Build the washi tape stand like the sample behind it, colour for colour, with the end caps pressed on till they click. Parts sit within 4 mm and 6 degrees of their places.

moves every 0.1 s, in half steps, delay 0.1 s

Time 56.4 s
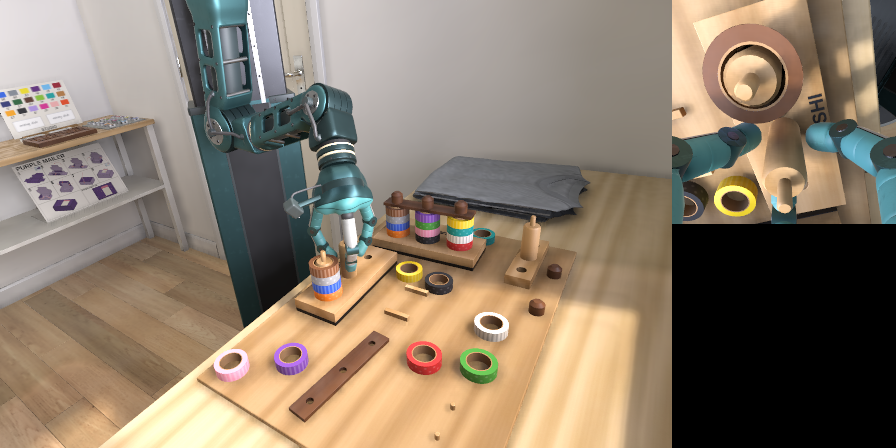C526 R495590400500600500483500599038t500473652i524514652m476514652e442545459

hold
R500476500t500494500i505503500m495503500
R500448500t500491500i508504500m492504500
R503426501
R509420499500498500500
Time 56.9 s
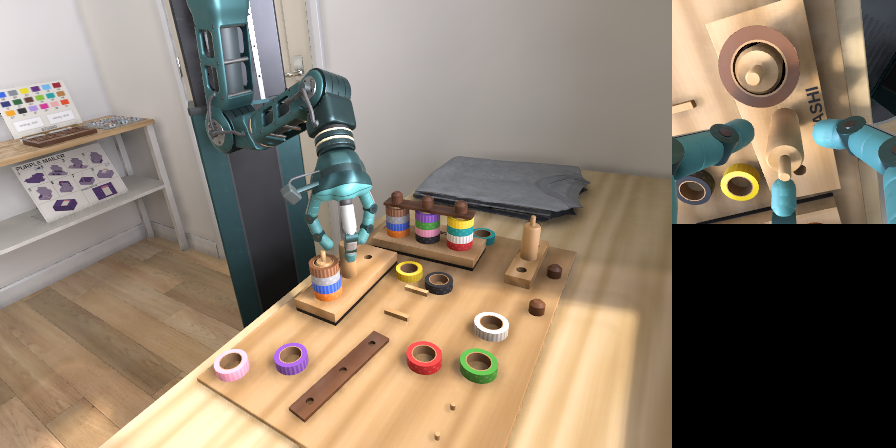C526 R495580400500600500483500599052t500465653i530517652m470517652e444546457

R534436494500494500500
R559464491500490500500
R577502489501488502500
R583534487501486502500
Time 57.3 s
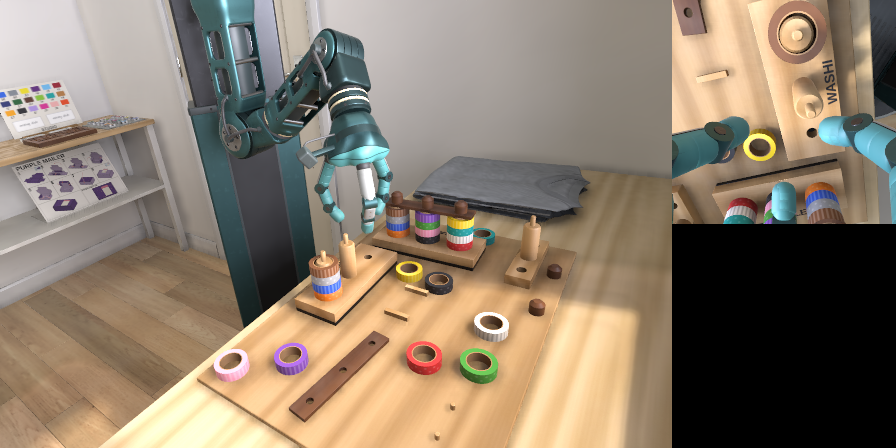C526 R506573398500600500477500597055t500464652i531518652m469518652e454547448

R580556487500488500500
R574568488501488497500
R571574491501488497500
R568572490499490498500
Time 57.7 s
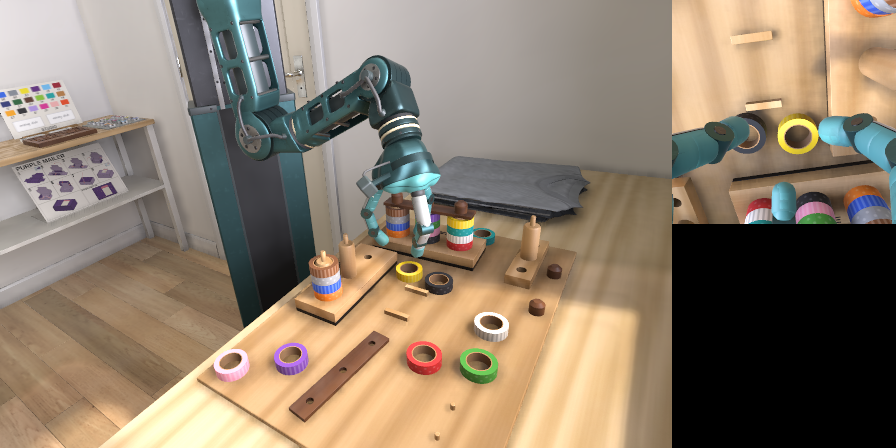C526 R523586396499600500467499595055t500464652i531518652m469518652e462546444

R555558492499492498500
R540540495501494497500
R521520498501496497500
R504506499499498498500
